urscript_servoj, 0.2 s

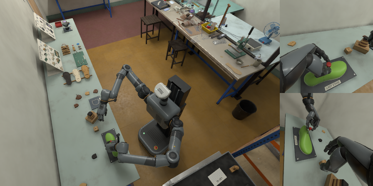R joints 109 111 -91 132 105 -47 12, 518 -246 970, 15 9 -98, 83 54 17, 42, tips 16 18 124, 26 76 125, 6 76 125, -13 40 67. L joints 96 60 -86 87 -60 44 -142, 583 -34 926, -28 -54 -80, -95 27 15, 7, tips 15 -29 123, 25 -59 125, 6 -45 64, -14 -43 57. Torso joints 444. Base. Camera 635 426 2168, -36 -46 -81, -79 61 0
servoj([1.9081, 1.9364, -1.5862, 2.3000, 1.8410, -0.8198, 0.2064]) # right
rq_move(144) # right
set_thumb([0.016, 0.018, 0.124]) # right
set_index([0.026, 0.076, 0.125]) # right
set_middle([0.006, 0.076, 0.125]) # right
set_ring([-0.013, 0.040, 0.067]) # right
servoj([1.6824, 1.0490, -1.5056, 1.5219, -1.0429, 0.7754, -2.4738]) # left
rq_move(236) # left
set_thumb([0.015, -0.029, 0.123]) # left
set_index([0.025, -0.059, 0.125]) # left
set_middle([0.006, -0.045, 0.064]) # left
set_ring([-0.014, -0.043, 0.057]) # left
set_torso([0.444])
set_base([0.000, 0.000, 0.0000])

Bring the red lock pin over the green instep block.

set_thumb([0.016, 0.017, 0.123]) # right
set_ring([-0.013, 0.040, 0.066]) # right
rq_move(225) # left
set_thumb([0.015, -0.025, 0.123]) # left
set_index([0.025, -0.063, 0.125]) # left
set_middle([0.006, -0.045, 0.065]) # left
set_ring([-0.013, -0.043, 0.058]) # left
set_base([0.000, 0.000, -0.0001])
